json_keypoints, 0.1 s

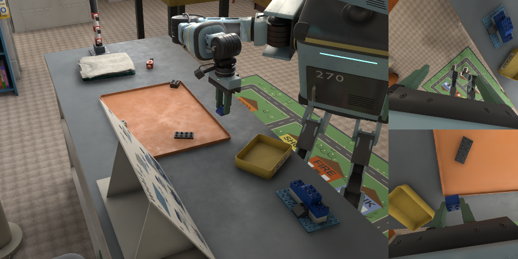R 385 -324 110, 0 0 -100, -51 -86 0, 30. L 428 204 235, 0 0 -100, 0 -100 0, 110. Base. Camera 1453 130 780, -74 -39 -55, -46 89 0
{"right": {"points": [384.6, -323.3, 229.7, 397.8, -301.9, 109.7, 372.2, -345.3, 109.7]}, "left": {"points": [428.3, 204.1, 355.5, 428.3, 139.2, 235.4, 428.2, 269.2, 235.5]}, "base": [0.0, 0.0, 0.000]}

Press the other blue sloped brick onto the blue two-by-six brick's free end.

{"right": {"points": [416.5, -269.9, 228.0, 419.9, -259.8, 108.0, 414.2, -279.1, 107.9]}, "left": {"points": [428.1, 204.5, 355.2, 428.1, 139.4, 235.3, 428.1, 269.4, 235.2]}, "base": [-0.1, 0.0, 0.000]}
